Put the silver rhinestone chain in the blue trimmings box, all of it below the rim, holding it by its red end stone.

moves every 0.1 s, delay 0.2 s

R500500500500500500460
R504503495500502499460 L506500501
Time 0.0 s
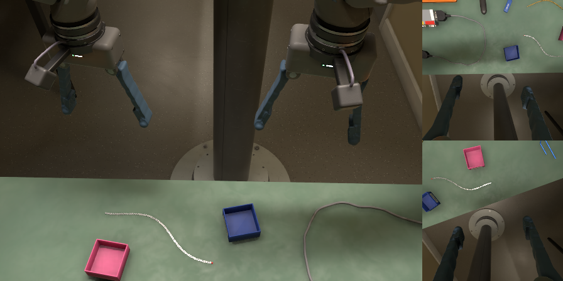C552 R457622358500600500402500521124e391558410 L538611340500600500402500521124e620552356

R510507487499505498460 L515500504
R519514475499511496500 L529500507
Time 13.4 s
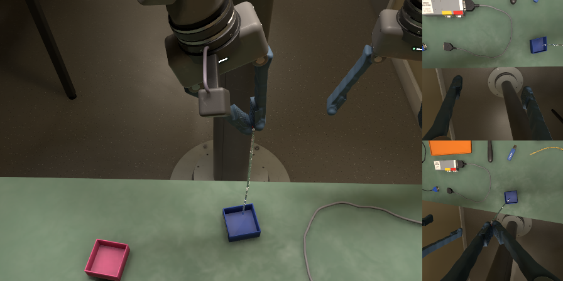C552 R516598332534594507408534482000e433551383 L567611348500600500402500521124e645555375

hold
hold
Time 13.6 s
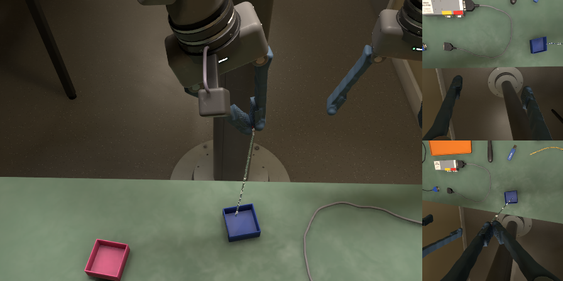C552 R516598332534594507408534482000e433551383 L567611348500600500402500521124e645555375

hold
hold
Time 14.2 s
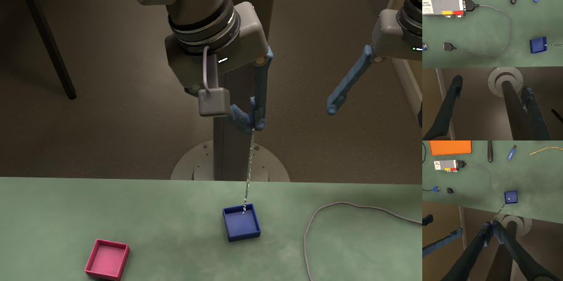C552 R516599332534594507408534482000e433551383 L567611348500600500402500521124e645555375

R500543500
R500548500
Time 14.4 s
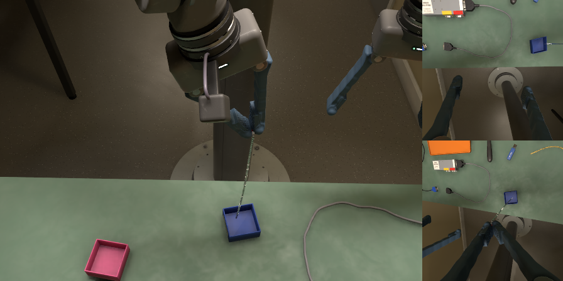C552 R516603332534594507408534482000e432554382 L567611348500600500402500521124e645555375

R500550500
R500550500
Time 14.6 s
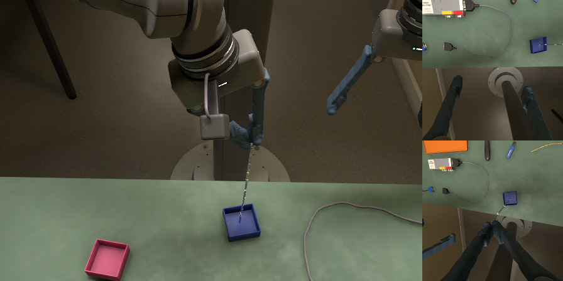C552 R516610332534594507408534482000e431559382 L567611348500600500402500521124e645555375

R500550500
R499549500
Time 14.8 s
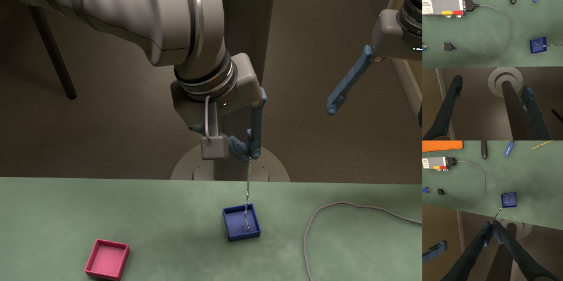C552 R516619332534594507408534482000e431563382 L567611348500600500402500521124e645555375

R499549500
R500549499
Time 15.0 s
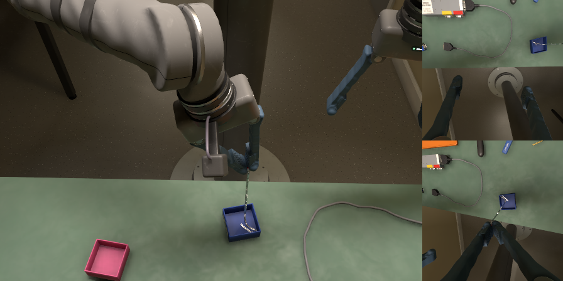C552 R516627332534594507408534482000e431568382 L567611348500600500402500521124e645555375

R501547498e504530502
R502544497
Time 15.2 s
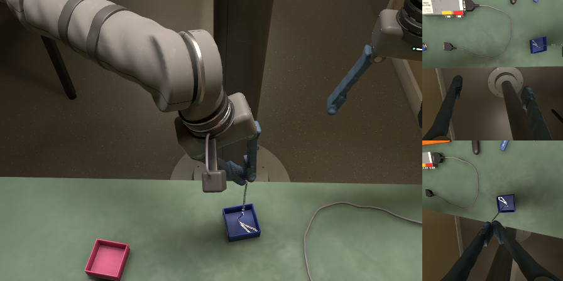C552 R516635332534594507408535482000e431572382 L567611348500600500402500521124e645555375

R503542496
R503541495
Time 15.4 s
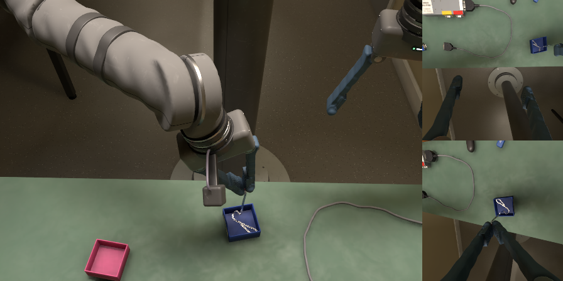C552 R516642332534594507408535482000e432577383 L567611348500600500402500521124e645555375

R504541494
R503540495
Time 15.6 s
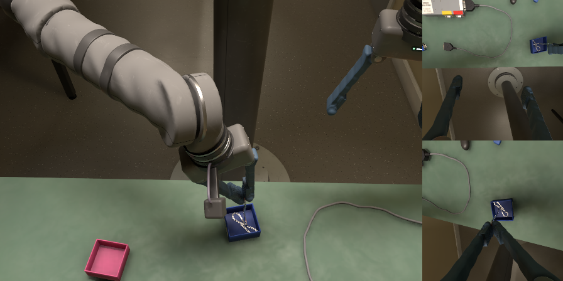C552 R517649331534594507408535482000e434581383 L567611348500600500402500521124e645555375

R502538496
R501532498
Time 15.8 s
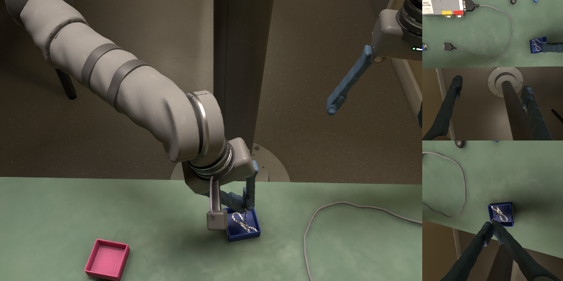C552 R517655330534594507408535482000e436585383 L567611348500600500402500521124e645555375

R501525498
R500516499
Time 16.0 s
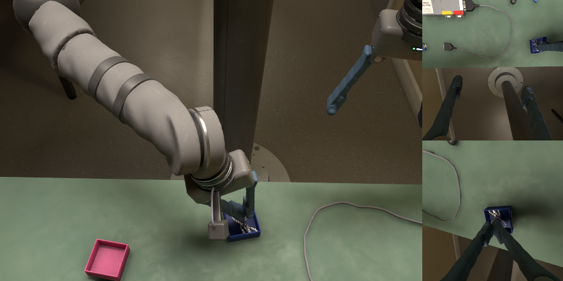C552 R517661329534594507408535482000e437588383 L567611348500600500402500521124e645555375

hold
hold
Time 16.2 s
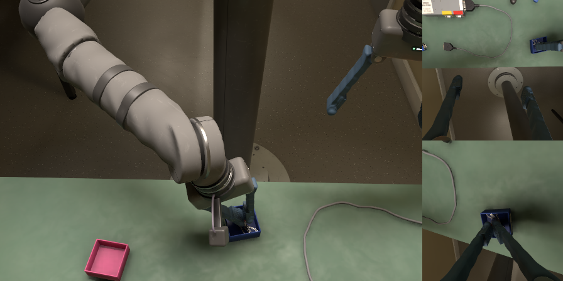C552 R518664329534594507408535482000e438589383 L567611348500600500402500521124e645555375

hold
hold
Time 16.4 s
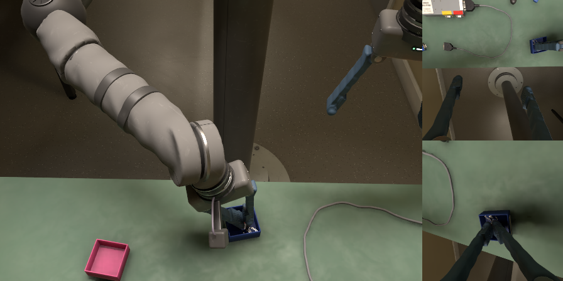C552 R517665329534594507408534482000e438590384 L567611348500600500402500521124e645555375

hold
R500500501500500500513
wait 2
R500500500
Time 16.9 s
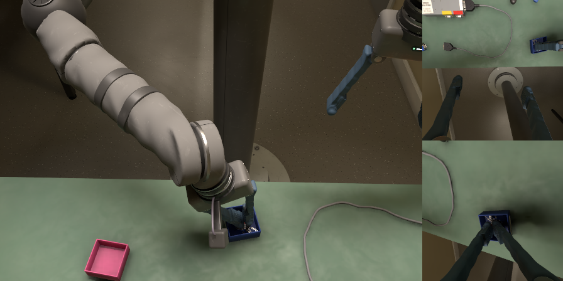C552 R517665329534594507408534482000e438590384 L567611348500600500402500521124e645555375

hold
hold
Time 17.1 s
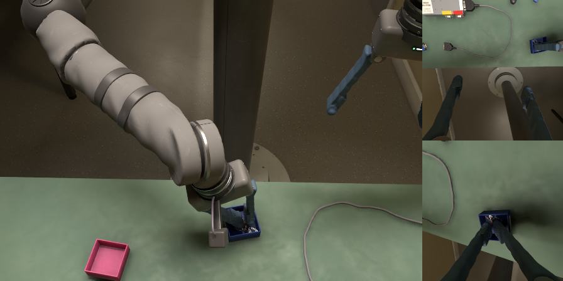C552 R517665329534594507408534482013e438590384 L567611348500600500402500521124e645555375

R500498500
R500488500
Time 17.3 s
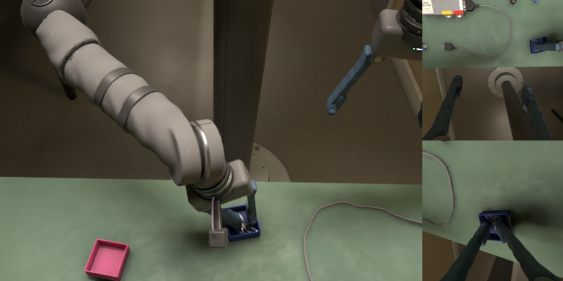C552 R517665329534594507408534482013e438590384 L567611348500600500402500521124e645555375

R499475499
R493459498
